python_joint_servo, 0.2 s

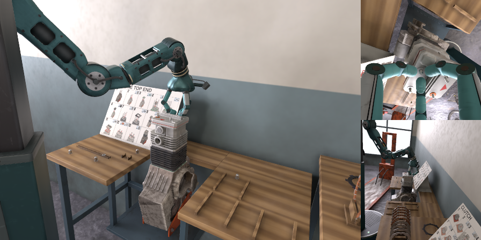R joints 82 35 82 15 -85 156, 178 -512 229, -5 6 -100, -58 81 8, 16, tips 0 -17 136, 15 8 136, -14 8 136. Torso joints 762. Base. Camera -592 -230 485, 89 -33 -32, -34 -94 4
arm.servo_j([1.425, 0.613, 1.430, 0.261, -1.483, 2.721])
arm.gripper.move(0.016)
arm.move_thumb(0.000, -0.017, 0.136)
arm.move_index(0.015, 0.008, 0.136)
arm.move_middle(-0.014, 0.008, 0.136)
torso.move(0.762)
base.move(0.000, 0.000, 0.000)

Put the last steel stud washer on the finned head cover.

arm.servo_j([1.425, 0.614, 1.431, 0.261, -1.485, 2.722])
arm.gripper.move(0.018)
arm.move_index(0.015, 0.009, 0.137)
arm.move_middle(-0.016, 0.009, 0.136)
